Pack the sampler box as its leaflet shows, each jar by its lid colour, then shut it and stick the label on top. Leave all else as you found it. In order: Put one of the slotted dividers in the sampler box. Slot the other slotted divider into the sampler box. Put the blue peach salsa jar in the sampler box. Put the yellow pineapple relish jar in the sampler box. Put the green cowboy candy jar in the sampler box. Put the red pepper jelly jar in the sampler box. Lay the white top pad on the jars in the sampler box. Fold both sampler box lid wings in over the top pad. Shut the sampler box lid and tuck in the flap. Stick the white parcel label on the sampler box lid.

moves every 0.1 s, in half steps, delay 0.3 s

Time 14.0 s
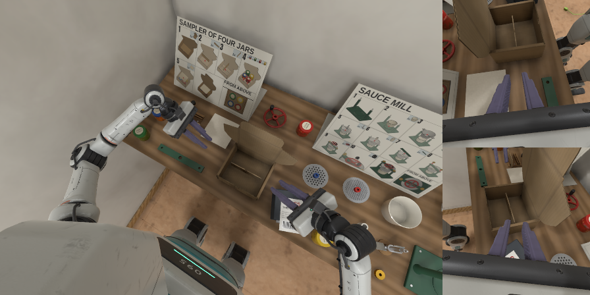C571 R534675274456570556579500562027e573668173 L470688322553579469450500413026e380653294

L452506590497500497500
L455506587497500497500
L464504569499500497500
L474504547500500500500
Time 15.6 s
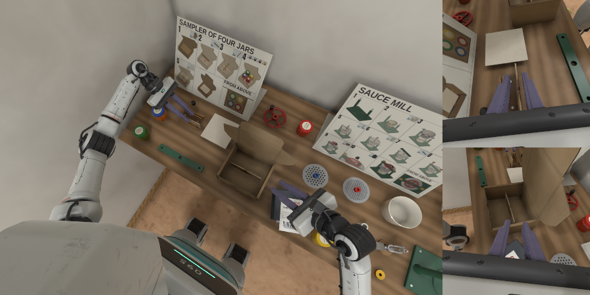C571 R534676274456570556579500562027e573668173 L453699351558575467450500413026e392648302

L500506500
hold
L500500500500500500474
hold
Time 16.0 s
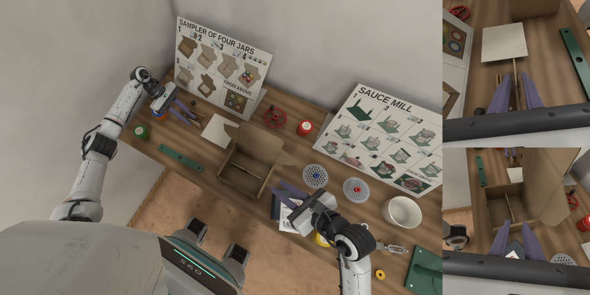C571 R534675274456570556579500562027e573668173 L453703351558574467451500413026e392649302

hold
hold
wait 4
L500494500
L500472500
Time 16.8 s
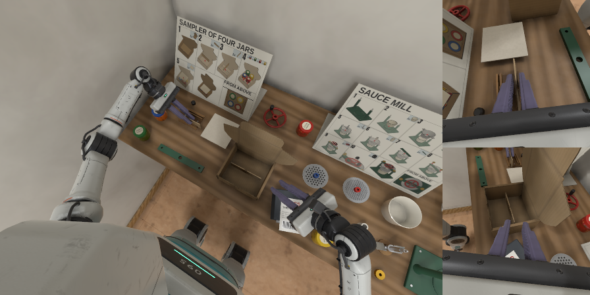C571 R534675274456570556579500562027e573668173 L453703351558574467451500413002e392649302

L499446502e494490504
L500422500e491486505
L500410500
L498422499
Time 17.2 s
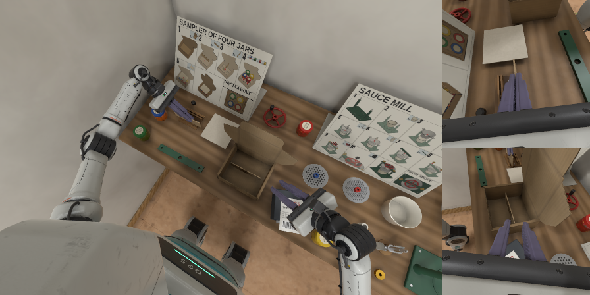C571 R534675274456570556579500562027e573667173 L453697351558574467451500413002e391648302

L500444500
L500472500
L500492500
hold
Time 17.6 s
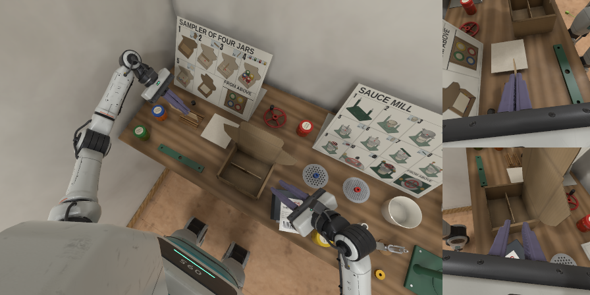C571 R534676274456570556579500562027e573668173 L453681351558575467451500413002e389643303

hold
B499500500
B490500500
B476500500
R497498497 B461500500
